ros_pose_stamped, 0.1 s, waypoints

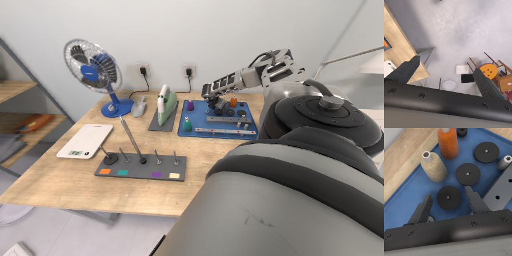R 366 -671 50, -5 -63 -77, -100 8 0, 67. L 400 366 396, 0 0 -100, 0 100 0, 110. Base. Head -51 45. Camera 91 -63 520, 44 -55 -71, -78 -63 0
right_pose: {position: {x: 0.3663, y: -0.6711, z: 0.0503}, orientation: {x: 0.638, y: -0.693, z: 0.227, w: 0.247}}
right_gripper: {position: 0.0672}
left_pose: {position: {x: 0.4001, y: 0.3664, z: 0.3959}, orientation: {x: 0.000, y: -1.000, z: 0.000, w: 0.000}}
left_gripper: {position: 0.1100}
base: {forward: 0.0000, left: 0.0000, turn_left: 0.000}
head: {pan: -0.889, tilt: 0.787}

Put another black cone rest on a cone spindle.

right_pose: {position: {x: 0.3669, y: -0.6709, z: 0.0485}, orientation: {x: 0.640, y: -0.692, z: 0.227, w: 0.247}}
left_pose: {position: {x: 0.4003, y: 0.3668, z: 0.3965}, orientation: {x: 0.000, y: -1.000, z: 0.000, w: 0.000}}
head: {pan: -0.886, tilt: 0.785}
